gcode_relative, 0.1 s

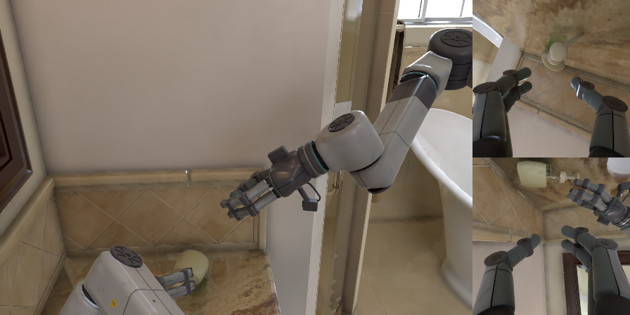R 563 228 225, 70 43 -56, -51 86 2, 29, tips 0 -24 145, 12 22 146, -12 22 146. L 622 350 82, 35 -81 -47, 80 52 -31, 58, tips 0 38 146, 12 -37 147, -12 -37 147. Camera 115 732 619, 60 -68 -42, -75 -66 -1

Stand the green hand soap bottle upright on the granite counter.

T1 G91 G1 X0.0 Y0.0 Z0.0 A0.0 B0.0 C0.0 S29.7
T2 G91 G1 X0.8 Y-2.1 Z-2.7 A0.0 B0.0 C0.0 S53.4
T2 M100 (thumb) 0.0 -2.9 0.0
T2 M100 (index) 0.0 3.2 -0.2
T2 M100 (middle) 0.0 3.2 -0.2
